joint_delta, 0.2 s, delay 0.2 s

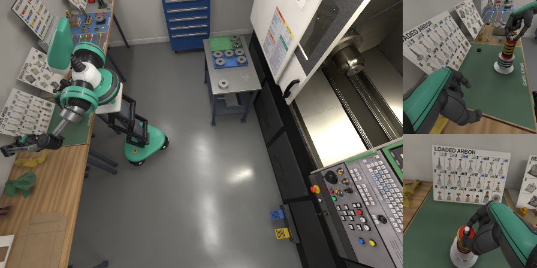R joints 25 42 -55 130 11 -72 94, 401 -27 201, 13 50 -86, 97 -26 0, 10, tips 15 30 123, 15 66 125, 7 45 63, -10 43 56, -22 42 51. L joints 66 50 -74 58 125 -78 -48, 497 273 202, -41 -28 -87, -57 82 1, 35, tips 15 -13 125, 15 -81 125, 7 -44 74, -10 -41 66, -21 -39 60. Torso joints 431. Base. Camera -684 943 1361, -4 -43 -90, -99 13 -2

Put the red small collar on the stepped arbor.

R500500500500501500500515t499489501i499510501m499499511r500497510l501497508 L500500500499500500500499t500500500i500500500m500500500r500500500l500500500
